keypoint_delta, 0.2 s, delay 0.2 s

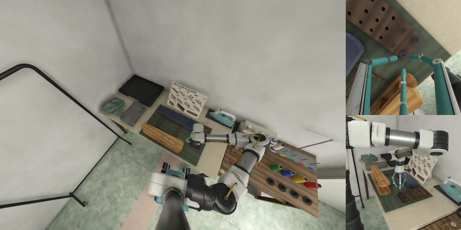R 185 1094 331, 0 100 -1, -35 -1 -94, 40, tips 0 -27 199, 23 13 199, -23 14 199. Base. Camera 1992, 0 87 49, 100 0 0

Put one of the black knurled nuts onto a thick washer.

R508535500492500509506501496t500499500i500500500m500500500 B500500500
